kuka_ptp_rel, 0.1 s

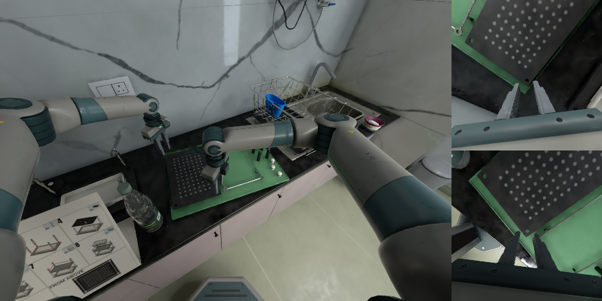R joints 79 13 -96 105 77 -85 29, 503 35 929, 0 0 -100, 91 -42 0, 34. L joints 90 36 -110 73 96 -70 -80, 718 311 929, 0 0 -100, -91 42 0, 34. Torso joints 800. Base. Head 0 46. Camera 138 2 1526, 69 0 -72, 0 -100 0

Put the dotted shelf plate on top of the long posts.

R: PTP_REL {A1 -0.76, A2 -0.01, A3 -0.54, A4 -0.56, A5 -0.78, A6 0.53, A7 -0.36}
R: GRIP(71.6)
L: PTP_REL {A1 -0.90, A2 -0.31, A3 0.00, A4 -0.76, A5 -0.18, A6 0.63, A7 -0.35}
L: GRIP(71.6)
